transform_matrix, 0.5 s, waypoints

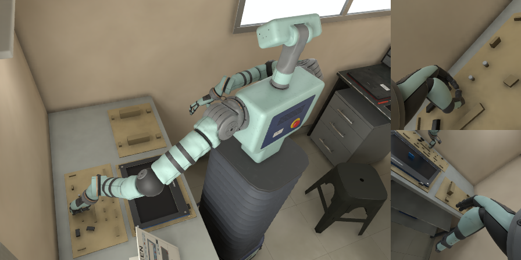R 327 42 995, 2 3 -100, 53 84 3, 81, tips 13 -10 103, 18 89 104, 3 89 106. L 238 721 832, 1 1 -100, -27 -96 -1, 0, tips 14 -28 90, 16 -45 92, 5 -36 61. Base. Camera -448 761 2005, 51 -45 -73, -59 -80 9
right matrix: -0.845 0.535 0.018 0.327 0.535 0.845 0.026 0.042 -0.001 0.032 -0.999 0.995; gripper: 0.081; thumb: 0.013 -0.010 0.103; index: 0.018 0.089 0.104; middle: 0.003 0.089 0.106
left matrix: 0.963 -0.268 0.005 0.238 -0.268 -0.963 0.005 0.721 0.004 -0.006 -1.000 0.832; gripper: 0.000; thumb: 0.014 -0.028 0.090; index: 0.016 -0.045 0.092; middle: 0.005 -0.036 0.061
base: 0.000 0.000 0.000

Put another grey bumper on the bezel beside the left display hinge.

right middle: 0.004 0.089 0.106
left matrix: 0.963 -0.268 0.006 0.237 -0.268 -0.963 0.005 0.720 0.005 -0.007 -1.000 0.843; thumb: 0.015 -0.032 0.089; index: 0.017 -0.042 0.091; middle: 0.005 -0.036 0.058
